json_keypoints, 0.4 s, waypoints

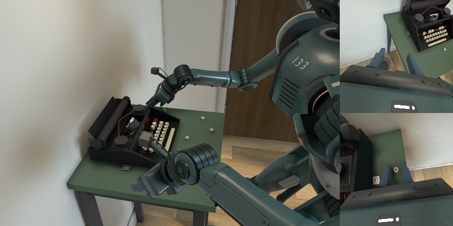R 588 -194 818, 69 3 -72, 5 -100 1, 27. L 444 282 944, 60 -36 -71, -53 -85 -1, 60. Base. Camera 282 700 1444, 19 -79 -58, -98 -22 -3
{"right": {"points": [504.9, -197.9, 904.6, 586.9, -171.1, 818.0, 589.3, -217.5, 818.5]}, "left": {"points": [371.9, 325.6, 1029.6, 422.8, 248.1, 943.6, 464.7, 316.1, 944.3]}, "base": [0.0, 0.0, 0.000]}

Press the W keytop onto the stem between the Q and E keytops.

{"right": {"points": [504.7, -197.7, 904.4, 587.4, -184.1, 817.9, 588.5, -204.1, 818.1]}, "left": {"points": [371.7, 325.6, 1029.6, 422.6, 248.1, 943.6, 464.6, 316.1, 944.3]}, "base": [0.1, -0.2, 0.000]}
